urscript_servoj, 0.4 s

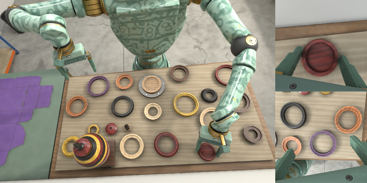R joints 124 76 -93 132 139 -115 82, 379 -308 1105, 21 4 -98, 21 -98 1, 110. L joints 84 27 -86 59 88 -61 32, 706 200 895, 47 -15 -87, -33 -94 -2, 73. Torso joints 317. Base. Camera 771 -21 1679, -43 -8 -90, 5 99 -11
servoj([2.1646, 1.3283, -1.6301, 2.3039, 2.4193, -2.0002, 1.4323]) # right
rq_move(0) # right
servoj([1.4597, 0.4731, -1.5072, 1.0278, 1.5382, -1.0667, 0.5671]) # left
rq_move(85) # left
set_torso([0.317])
set_base([0.000, 0.000, 0.0000])

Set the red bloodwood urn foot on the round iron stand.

servoj([2.1641, 1.3294, -1.6302, 2.3049, 2.4186, -1.9997, 1.4318]) # right
servoj([1.5063, 0.5558, -1.5656, 1.2794, 1.4960, -1.1171, 0.7681]) # left
rq_move(108) # left
set_base([0.000, 0.000, -0.0002])
